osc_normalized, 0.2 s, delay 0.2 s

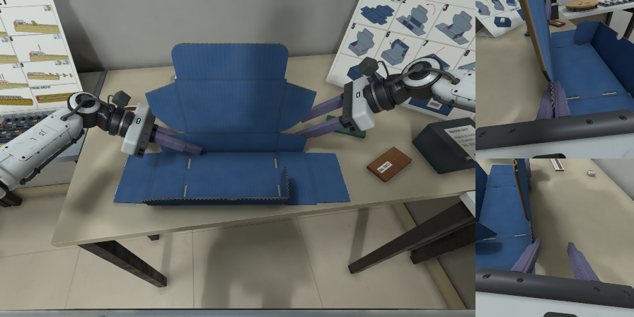R 571 -169 852, 21 68 -70, 95 -30 -1, 60. L 524 107 820, -1 -87 -50, -100 0 2, 3. Base. Head 0 54. Camera 143 0 1296, 59 0 -81, 0 -100 0

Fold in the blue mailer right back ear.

[0.000, 0.000, 0.000, 0.000, 0.000, 0.000, 0.07, 0.000, 0.000, 0.000, 0.000, 0.000, 0.000, 1.00, 0.000, 0.000, 0.000, 0.000, 0.000]
